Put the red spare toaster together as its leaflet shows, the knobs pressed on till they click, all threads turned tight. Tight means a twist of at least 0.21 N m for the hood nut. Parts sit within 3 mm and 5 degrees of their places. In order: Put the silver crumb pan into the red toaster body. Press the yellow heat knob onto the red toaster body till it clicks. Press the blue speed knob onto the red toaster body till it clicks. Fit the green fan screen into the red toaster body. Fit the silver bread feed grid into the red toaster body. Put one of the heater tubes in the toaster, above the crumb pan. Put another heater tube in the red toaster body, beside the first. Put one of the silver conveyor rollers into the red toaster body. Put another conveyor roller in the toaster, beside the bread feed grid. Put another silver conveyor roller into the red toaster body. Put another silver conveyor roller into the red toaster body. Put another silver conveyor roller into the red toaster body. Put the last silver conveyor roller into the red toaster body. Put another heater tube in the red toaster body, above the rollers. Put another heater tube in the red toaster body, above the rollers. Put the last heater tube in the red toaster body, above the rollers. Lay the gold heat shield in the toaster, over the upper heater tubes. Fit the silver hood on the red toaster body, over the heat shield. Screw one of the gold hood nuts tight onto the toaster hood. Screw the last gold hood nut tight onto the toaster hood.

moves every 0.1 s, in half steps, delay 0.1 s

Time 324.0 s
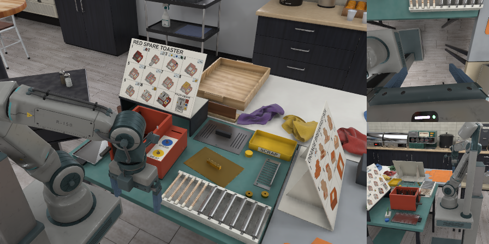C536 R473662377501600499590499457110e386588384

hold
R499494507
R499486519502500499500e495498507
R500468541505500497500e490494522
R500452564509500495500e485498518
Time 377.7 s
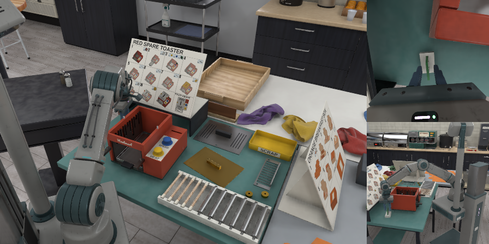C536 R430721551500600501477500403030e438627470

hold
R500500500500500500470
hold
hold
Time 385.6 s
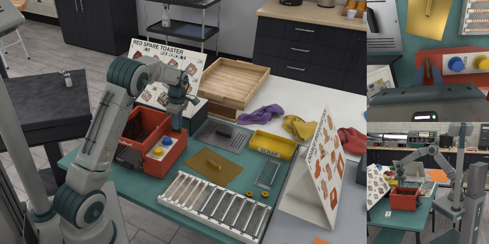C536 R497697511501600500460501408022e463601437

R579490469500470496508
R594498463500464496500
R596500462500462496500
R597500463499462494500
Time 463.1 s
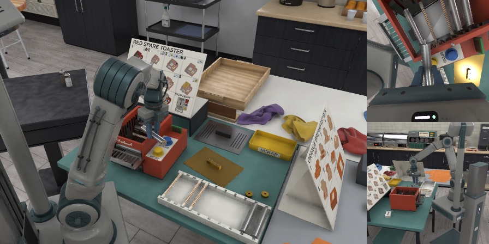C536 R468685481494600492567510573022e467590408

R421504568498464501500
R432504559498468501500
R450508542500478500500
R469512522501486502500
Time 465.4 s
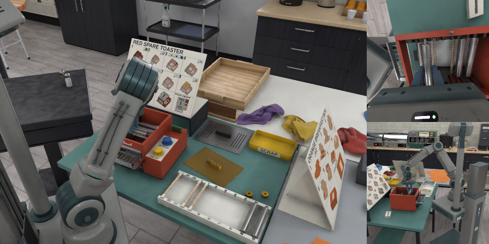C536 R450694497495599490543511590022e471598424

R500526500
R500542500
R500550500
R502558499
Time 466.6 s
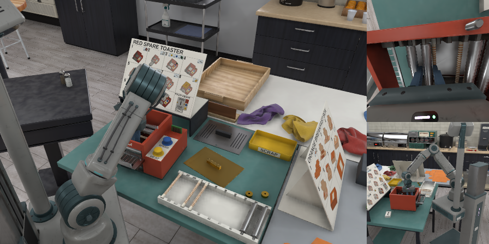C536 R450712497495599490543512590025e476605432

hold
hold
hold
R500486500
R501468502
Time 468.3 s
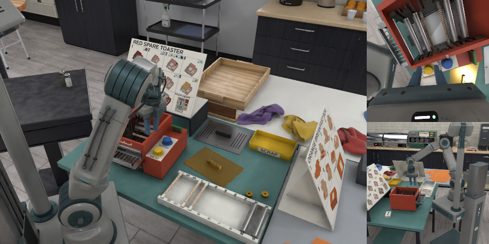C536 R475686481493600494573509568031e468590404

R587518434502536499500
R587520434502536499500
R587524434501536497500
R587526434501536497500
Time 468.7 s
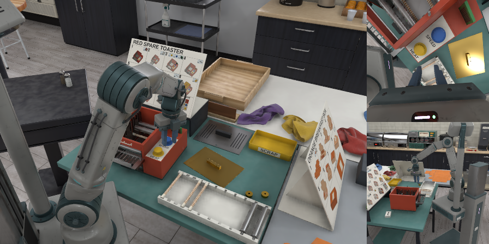C536 R493690468493600497587507548031e468589397

R585530435501536497500
R584532434501536497500
R582536435500534496500
R582538435500534496500
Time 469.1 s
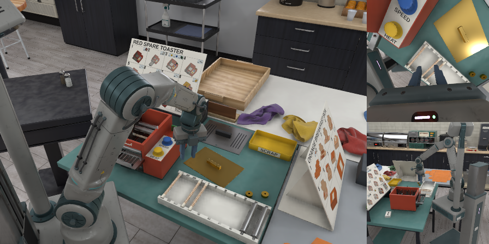C536 R510696454494600499597506524031e473591392

R583540436500536496500e539520475
R583538436501536497500
R582538435501536497500
R582540435500536496500
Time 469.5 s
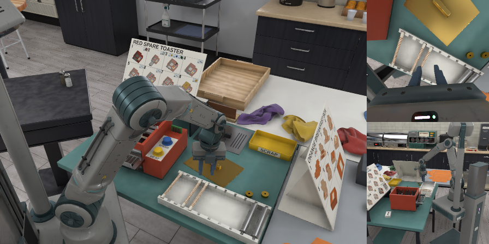C536 R527704441496600501600504499031e481595388

R581540436500536496500
R582540435501534497500
R582538435499534498500
R581538436498534497500
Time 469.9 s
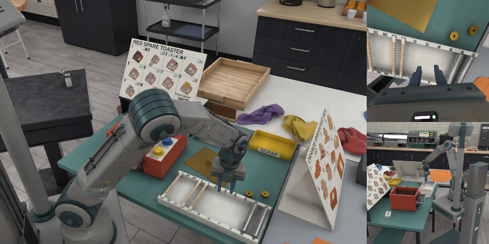C536 R544713428498600501597502475031e490602384

R571534443498532497500
R561530449500528496500
R544520464499520498500
R528512477499512498500
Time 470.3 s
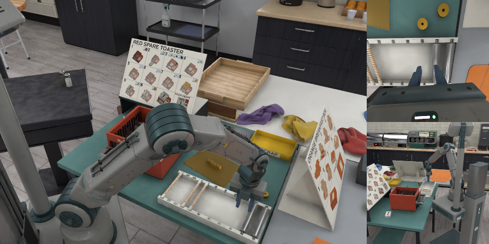C536 R558720416500600501589500455031e496608382

R514504492
hold
hold
hold
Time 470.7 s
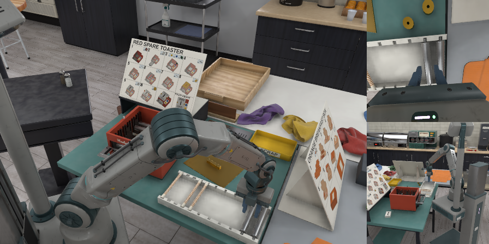C536 R561721414500600500588500452031e497609382

hold
R500510500
R500520500
R500528500
R498528501
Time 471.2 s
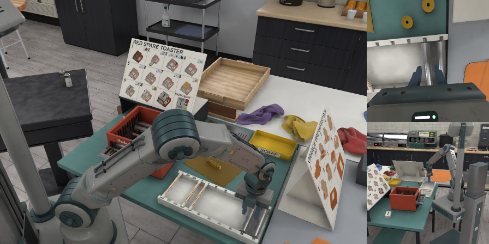C536 R561724414500600500588500452031e499610382

R498526501
R500524500
R500514500
hold
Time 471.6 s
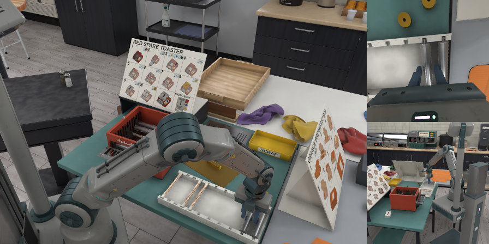C536 R560729414500600500588500452031e501612382

hold
R502500499500500500483
hold
R500500500
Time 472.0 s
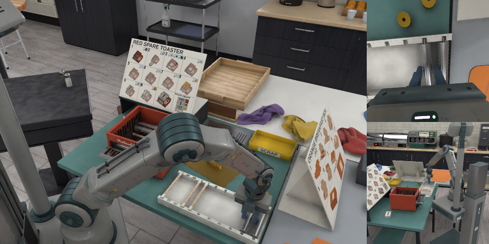C536 R561729415500600500588500452023e501613382

hold
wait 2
R500484500
R498468501
R488448507500494500500
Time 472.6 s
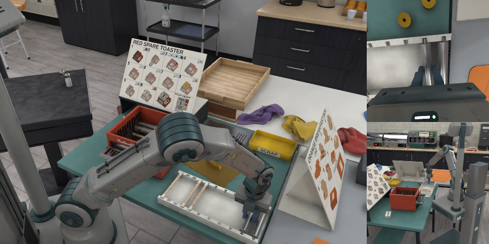C536 R560726415501600500588500452023e499611382

R472438520500488500500
R448438539500480500500
R427448553500472500500e452456509
R417456561500466500500
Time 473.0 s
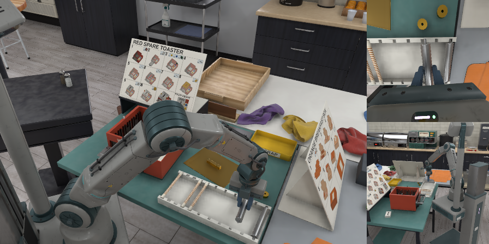C536 R551714422501600501593499464023e490602383

R416458562500466500500
R417458564499466503500
R415458565499466503500
R417458564500466500500
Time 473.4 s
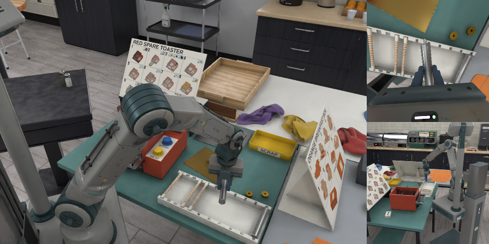C536 R534705435500600500599500487023e480595387

R416456562500466500500
R416456562500466500500
R416458562499466503500
R416458562501466502500
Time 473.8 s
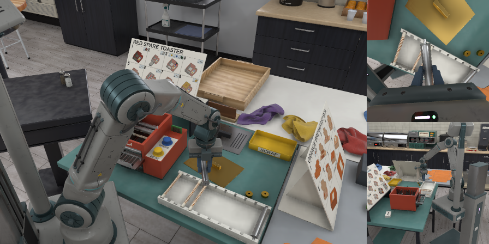C536 R517697447501600500599499511023e469589391

R417458561501468502500
R418458563500466500500
R418458565500466500500
R420460569500466500500e477494513
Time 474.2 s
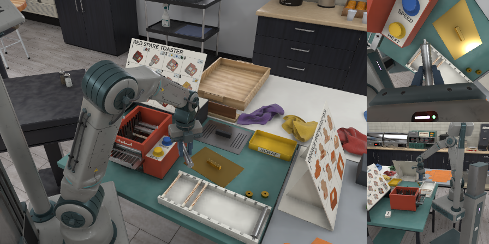C536 R500688460501600501594499535023e460585395

R420466569500466500500
R423472574500466500500
R424478580501466502500
R426484584499466503500
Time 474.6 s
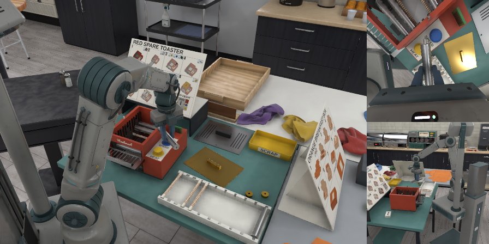C536 R484682476501600501583499556023e459586399

R429488586500464500500
R431494590500464500500
R435498592502466499500
R438502593501468502500
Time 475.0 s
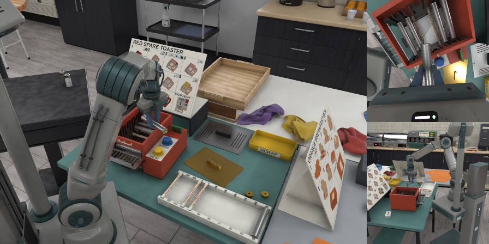C536 R470681494501600500566500575023e466591411

R440502589501468502500
R448504578502472499500
R459510561502476499500
R474526535502480499500
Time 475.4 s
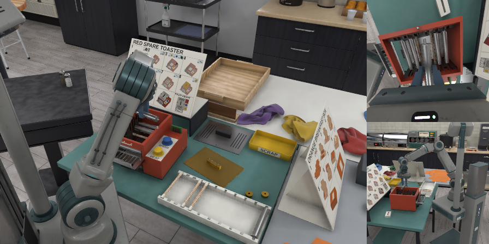C536 R459682510501600500550499586023e470598425

R490544515500484500500
R499544503
R500532500501496502500
R500516500
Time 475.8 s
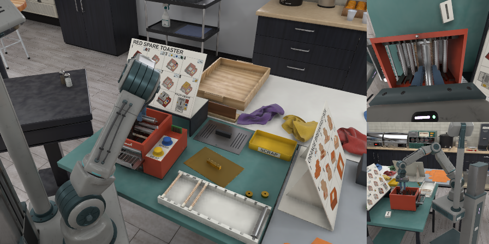C536 R457690512500600500544500590023e472601430

R500506500
hold
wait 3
R502502499
R502504499
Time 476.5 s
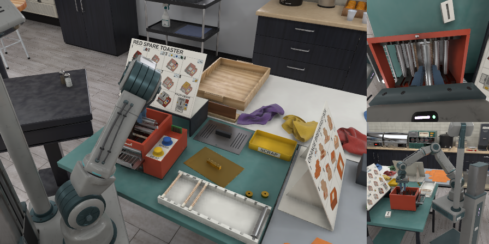C536 R457691512500600501543499590023e473602430

R503506501
R503506501
R500508500
R499510498
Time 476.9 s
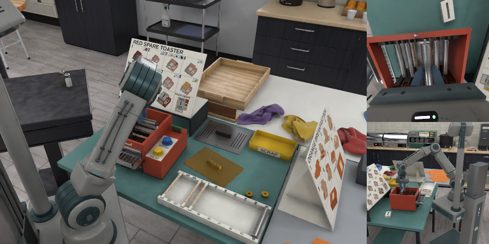C536 R458692512500600501543499590023e473602430

R500510500
R500508500
hold
hold
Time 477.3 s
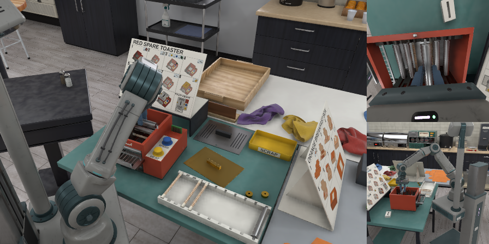C536 R458694512500600501543499590023e473603431

hold
R502512499
R502526499
R500540500500502500500e512516514
R500548500e514520517
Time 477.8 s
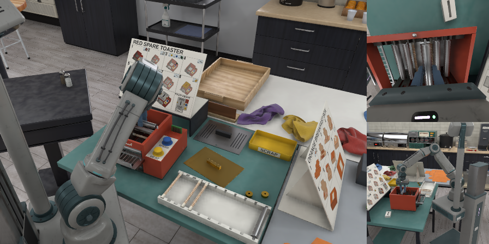C536 R458698512500600500543500590023e475604432

R500558500
R502562499
R500550500
R500532500500500500510
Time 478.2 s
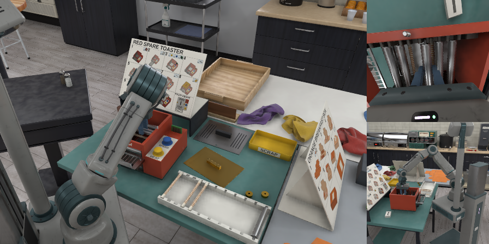C536 R458709512500600501544500590023e477609436

R500514500500500500503
R505504504502500499500
hold
hold
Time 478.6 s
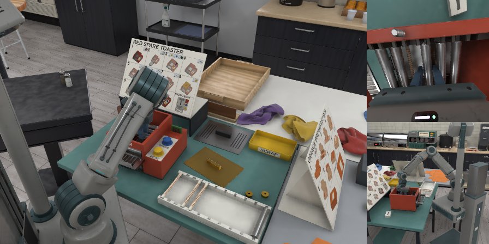C536 R457712512500600500544500590025e477610437

hold
hold
R501486502
R501468502
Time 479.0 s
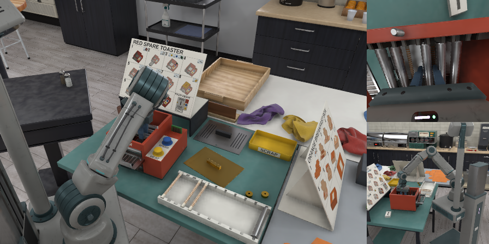C536 R458712512500600500544500590025e477609437

R501436502
R500414500
R500402488502502499500
R503404473500506500500
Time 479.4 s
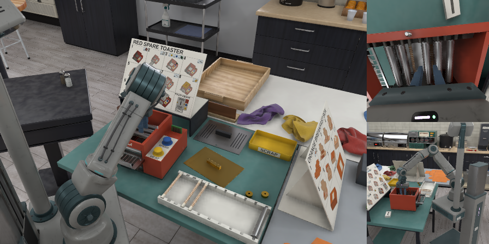C536 R458699512500600501544499590026e474603431

R512422445500518500500
R523448420498528501506e473448416
R542474409498532501500e474454414
R560492411498532501500e476464422
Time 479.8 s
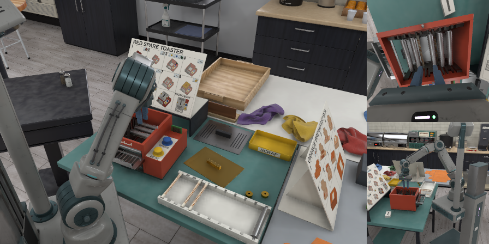C536 R461685500500600501556499583032e468593415

R570504412500534500500e475470429
R571508414500534500500e473476437
R574510416500532500500
R573512419498532501500
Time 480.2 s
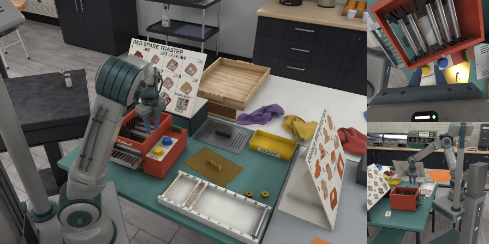C536 R475685482500600501574499568032e462587401

R576514420498532501500
R578516423500532500500
R580522427499532498500
R582524430499532498500
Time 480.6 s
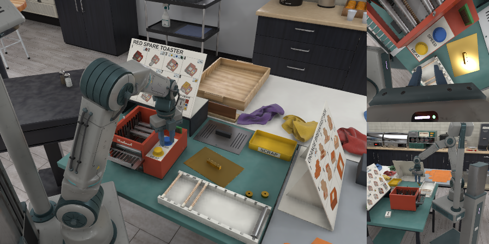C536 R493689464500600501588499547032e460585395

R584530434498532501500
R585532435500532500500
R586534437500532500500
R585534440500532500500
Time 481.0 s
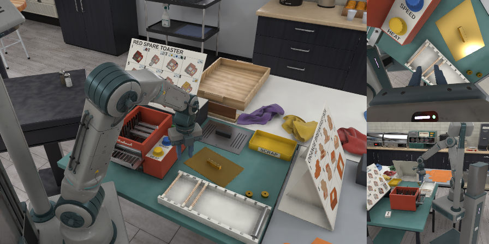C536 R508694452500600501596500528032e466588391

R586536442500532500500
R586538442499532498500
R587538439499532498500
R588536441499532498500e553530476
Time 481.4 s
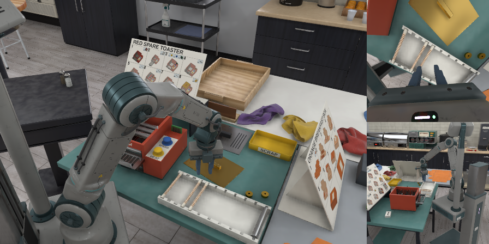C536 R526702440500600500600500506032e477593388

R588536441500532500500
R585536440502532499500
R585536440502532499500
R586536442499532498500
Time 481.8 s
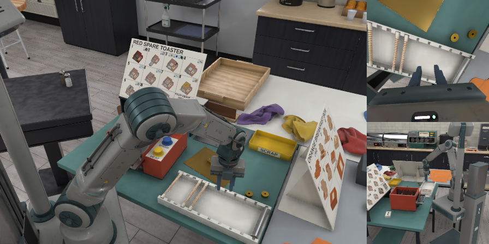C536 R543710428500600501599500483032e487600383

R586536442499532498500
R585536442500530500500
R576532447500528500500
R565528456500524500500
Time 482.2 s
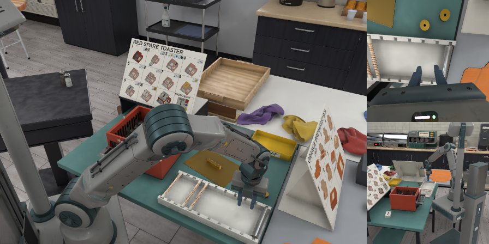C536 R561717416500600501593501462032e498609380

R545520470501518497500
R528512480501510497500
R513504490499504498500
hold
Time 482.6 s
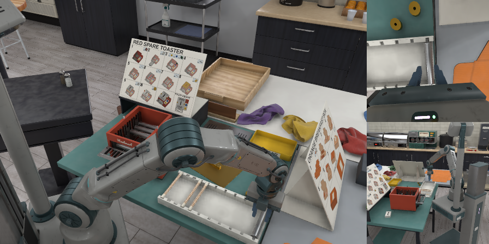C536 R569721410501600501588500452032e501614379

hold
hold
hold
R500510500
R500518500
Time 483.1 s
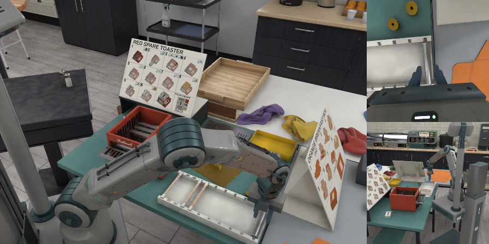C536 R569721409501600500588500452032e501614379

R500526500
R501526502500502500500
R498526501
R498524501
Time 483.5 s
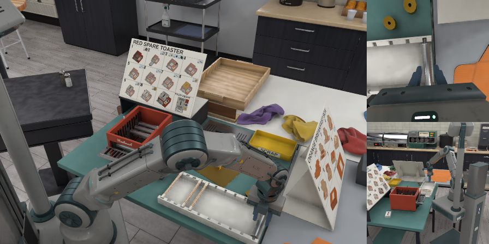C536 R569726410501600500587500451032e503616379

R500514500
hold
hold
R500500500500500500483
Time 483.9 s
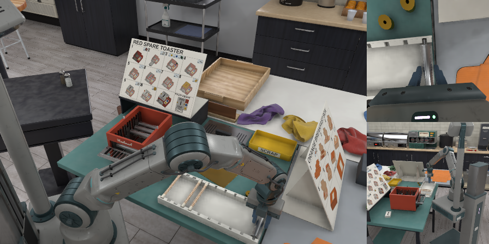C536 R569729410501600500587500451032e504617380

hold
hold
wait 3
R500486500
R497468502
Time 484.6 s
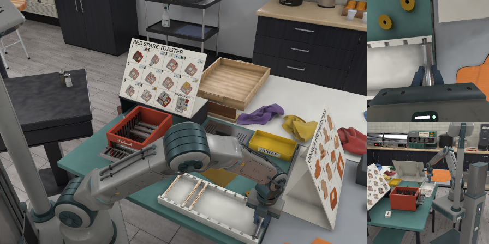C536 R569729410501600500587500451023e504617380

R486446508500494500500
R471434519500488500500
R449436536500480500500
R428446551500472500500e450450505
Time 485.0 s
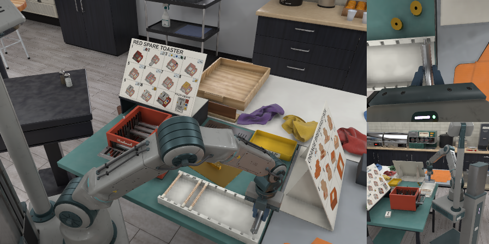C536 R566718412501600500590499456023e497609380

R415452558500466500500
R414452558501466502500
R414452558499466503500
R415454560499466503500
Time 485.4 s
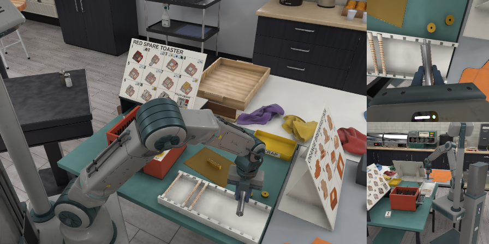C536 R549708424501600501597499478023e486599382

R415456560500466500500
R416458562500468500500
R414460563500468500500
R416464566500466500500
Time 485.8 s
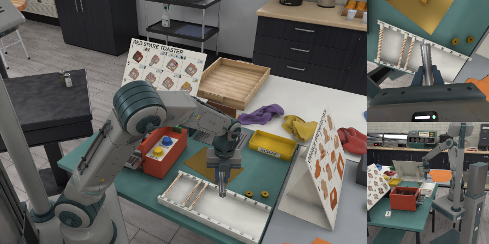C536 R532699437501600501600499501023e474591387

R416468566501466502500
R416470566499466503500
R415474569498466501500
R414476572500466500500e474490519
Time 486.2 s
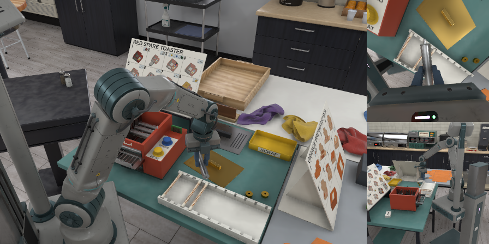C536 R514692450500600500597500525023e466588391

R414480572500466500500e483494519
R417482573500466500500
R416486575500466500500
R416486575501466502500
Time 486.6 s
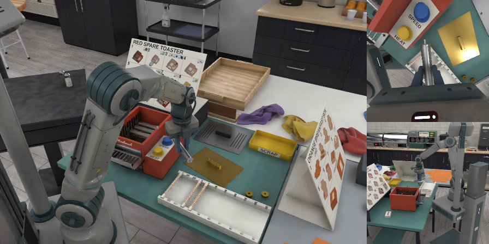C536 R497688465501600500588499548023e463587396

R418488574501468502500
R418488574500468500500
R416488575500466500500
R417486577502466499500
